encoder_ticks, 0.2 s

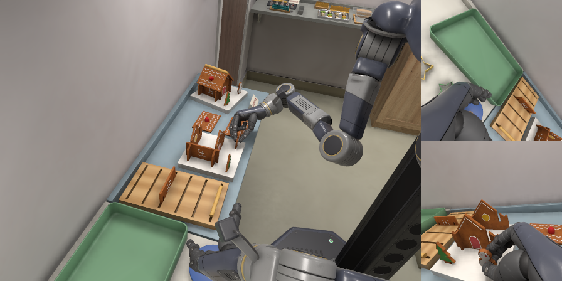R joints -64 38 123 107 34 -93 -38, 439 -159 55, 23 75 -62, 97 -19 13, 1, tips 15 38 124, 23 55 126, 7 54 126, -10 43 56, -22 41 51. L joints 85 72 -78 91 105 -68 68, 490 315 225, 13 -92 -37, -66 -36 66, 96, tips 15 12 123, 21 -106 124, 4 -106 125, -13 -107 122, -28 -104 102. Torso joints 575. Base. Camera 492 633 722, 4 -75 -66, -99 -10 5
1323,2476,3447,3270,2438,995,1616,1,15,38,124,23,55,126,7,54,126,-10,43,56,-22,41,51,3018,2872,1162,3086,3238,1269,2827,96,15,12,123,21,-106,124,4,-106,125,-13,-107,122,-28,-104,102,575,0,0,2048

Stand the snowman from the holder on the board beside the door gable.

1315,2478,3425,3276,2396,1015,1634,0,15,49,120,23,51,124,6,46,122,-10,43,56,-21,41,51,3018,2872,1162,3086,3238,1269,2827,96,15,12,123,21,-106,124,4,-106,125,-13,-107,122,-28,-104,102,575,0,0,2048
